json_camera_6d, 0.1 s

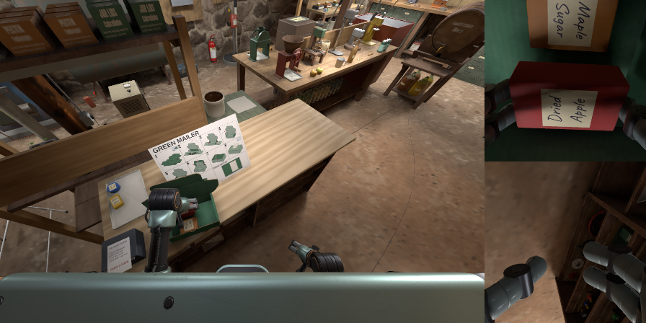R 247 395 709, -3 34 94, -77 -61 19, 30, tips 0 -24 146, 12 23 147, -12 23 147. L -251 205 694, -9 39 92, -94 27 -21, 79, tips 0 50 146, 12 -46 146, -12 -46 146. Base. Head 0 53. Camera 1619, 0 -60 -80
{"right": {"position": [0.247, 0.395, 0.709], "rotation": [-0.638, 0.716, -0.282, -0.769, -0.609, 0.193], "gripper": 0.030, "thumb": [0.000, -0.024, 0.146], "index": [0.012, 0.023, 0.147], "middle": [-0.012, 0.023, 0.147]}, "left": {"position": [-0.251, 0.205, 0.694], "rotation": [0.326, 0.882, -0.340, -0.941, 0.267, -0.209], "gripper": 0.079, "thumb": [0.000, 0.050, 0.146], "index": [0.012, -0.046, 0.146], "middle": [-0.012, -0.046, 0.146]}, "base": [0.000, 0.000, 0.000], "head": [0.000, 0.926]}

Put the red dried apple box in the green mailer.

{"right": {"position": [0.247, 0.395, 0.710], "rotation": [-0.638, 0.716, -0.283, -0.769, -0.609, 0.193], "gripper": 0.030, "thumb": [0.000, -0.025, 0.146], "index": [0.012, 0.022, 0.147], "middle": [-0.012, 0.022, 0.147]}, "left": {"position": [-0.253, 0.218, 0.718], "rotation": [0.326, 0.882, -0.340, -0.941, 0.267, -0.209], "gripper": 0.064, "thumb": [0.000, 0.033, 0.145], "index": [0.012, -0.033, 0.146], "middle": [-0.012, -0.033, 0.146]}, "base": [0.000, 0.000, 0.000], "head": [-0.001, 0.926]}
